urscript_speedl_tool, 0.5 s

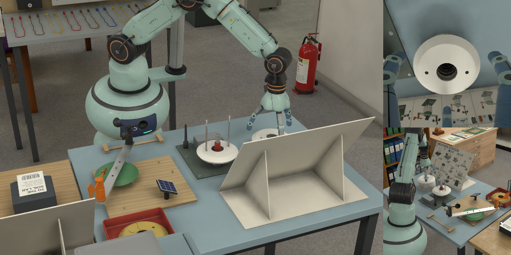R 274 874 1528, 1 100 0, 95 -1 -33, 142, tips 0 -82 146, 71 41 146, -71 41 147. Base. Camera 979, 0 49 87, 100 0 0

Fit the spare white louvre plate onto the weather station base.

speedl(in_tool([0.002, -0.001, 0.064, 0.00, 0.00, -0.03]), a=5)
rq_move(0)
set_thumb([0.000, 0.000, 0.000])
set_index([0.000, 0.000, 0.000])
set_middle([0.000, 0.000, 0.000])
set_base([0.000, 0.000, 0.000])
